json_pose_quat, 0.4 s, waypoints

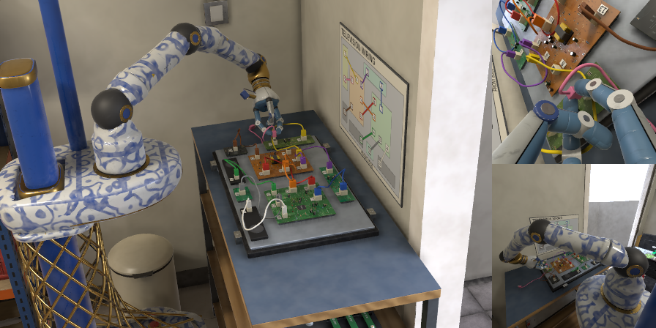R 543 163 79, 1 -80 -60, -10 60 -79, 19, tips 0 28 102, 11 3 148, -12 2 149. Base. Camera 107 -1742 1053, 15 86 -49, 98 -21 -6
{"arm": {"position": [0.543, 0.163, 0.079], "rotation": [0.016, 0.049, -0.894, 0.445], "gripper": 0.019, "thumb": [0.000, 0.028, 0.102], "index": [0.011, 0.003, 0.148], "middle": [-0.012, 0.002, 0.149]}, "base": [0.000, 0.000, 0.000]}

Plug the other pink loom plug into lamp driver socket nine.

{"arm": {"position": [0.545, 0.160, 0.074], "gripper": 0.004, "index": [-0.002, 0.001, 0.143], "middle": [0.000, 0.000, 0.143]}}
